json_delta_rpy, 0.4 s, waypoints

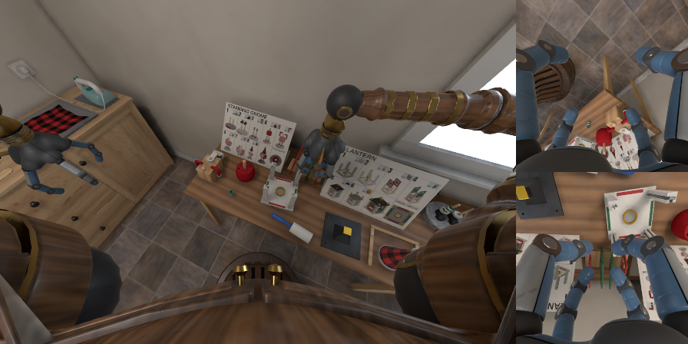R 481 -215 322, 0 -1 -100, 94 34 0, 44, tips 0 -32 179, 32 0 179, 0 32 179, -32 0 179. L 441 649 343, 0 0 -100, 45 89 0, 130, tips 0 75 179, 74 0 179, 0 -74 179, -75 0 179. Base. Head 0 57. Camera 105 2 869, 54 0 -84, 0 -100 0

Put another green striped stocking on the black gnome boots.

{"right": {"position": {"x": 16.4, "y": 146.0, "z": -0.4}, "rotation": {"roll": 0.6, "pitch": -0.1, "yaw": 0.1}, "thumb": {"thumb_x": 0.0, "thumb_y": 0.8, "thumb_z": 0.3}, "index": {"index_x": -0.1, "index_y": -0.1, "index_z": 0.0}, "middle": {"middle_x": 0.0, "middle_y": 0.1, "middle_z": 0.0}, "ring": {"ring_x": -0.2, "ring_y": -0.1, "ring_z": 0.1}}, "left": {"position": {"x": -0.1, "y": 0.0, "z": -0.7}, "rotation": {"roll": -0.1, "pitch": 0.0, "yaw": 0.0}, "grip": 0.67, "thumb": {"thumb_x": 0.0, "thumb_y": 0.2, "thumb_z": -0.7}, "index": {"index_x": 0.3, "index_y": 0.0, "index_z": 0.0}, "middle": {"middle_x": 0.0, "middle_y": -0.3, "middle_z": 0.0}, "ring": {"ring_x": -0.5, "ring_y": 0.0, "ring_z": -0.2}}, "base": {"forward": 0.1, "left": 0.0, "turn_left": 0.0}}
